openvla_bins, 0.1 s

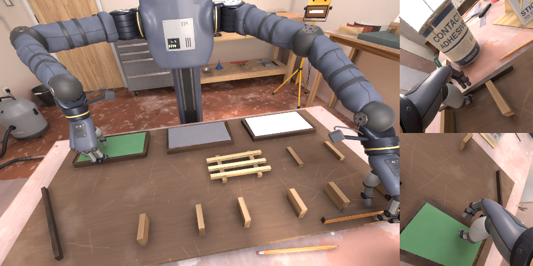R -323 56 612, 0 44 90, 15 89 -43, 31, tips 15 24 125, 24 70 125, 6 70 125, -10 40 66, -21 39 59. L 424 184 440, 8 85 51, -11 -50 86, 22, tips 15 -28 124, 24 -65 125, 6 -66 125, -10 -40 66, -21 -39 60. Base. Camera 482, -6 -78 -63

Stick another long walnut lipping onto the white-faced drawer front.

128 128 128 128 128 128 81 128 128 128 128 128 128 128 128 128 128 128 128 128 128 128 128 128 128 128 128 128 38 128 127 128 128 129 128 128 129 128 128 128 128 128 128 128 128 128 128
